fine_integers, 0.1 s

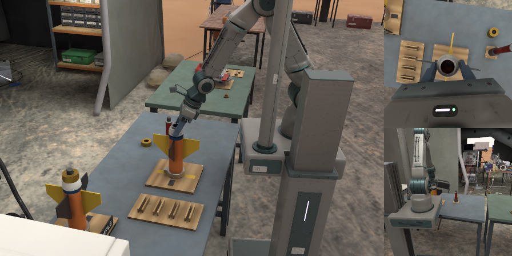R 39 479 984, -1 44 -90, 100 4 1, 57. Base. Camera -1269 368 1685, 88 3 -47, 5 -100 3
3866,47899,98355,-19212,-20127,-4595,5650,0,0,0

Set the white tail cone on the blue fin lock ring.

3886,47878,97770,-19211,-20122,-4609,4650,4,0,-1
